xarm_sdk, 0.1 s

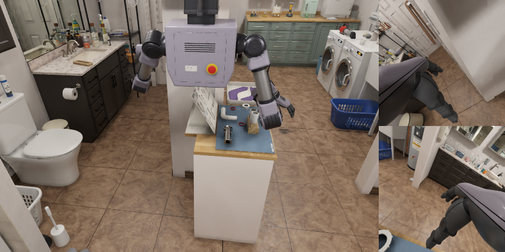R 315 -470 144, 12 -6 -99, -7 -100 5, 96, tips 15 -12 123, 26 105 124, 5 106 125, -16 106 122, -40 102 103. L 592 425 264, 0 0 -100, -100 0 0, 96, tips 15 12 123, 26 -105 124, 5 -106 125, -16 -106 122, -40 -102 103. Base. Camera -1097 -103 919, 83 12 -54, 14 -99 -2
right.set_servo_cartesian([314.8, -469.9, 143.5, 177.1, -7.4, -3.4])
right.set_gripper_position(850)
right.move_thumb(15.0, -12.0, 123.1)
right.move_index(25.9, 105.4, 124.4)
right.move_middle(5.0, 106.3, 125.3)
right.move_ring(-16.1, 106.2, 121.8)
right.move_little(-39.7, 102.0, 103.2)
left.set_servo_cartesian([592.4, 424.6, 263.6, 180.0, 0.0, -90.0])
left.set_gripper_position(850)
left.move_thumb(15.0, 11.9, 123.1)
left.move_index(25.9, -105.4, 124.4)
left.move_middle(5.0, -106.2, 125.3)
left.move_ring(-16.1, -106.4, 121.6)
left.move_little(-39.7, -102.0, 103.2)
base.move(0.0, 0.0, 0.0)

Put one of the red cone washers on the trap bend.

right.move_middle(5.0, 104.3, 125.3)
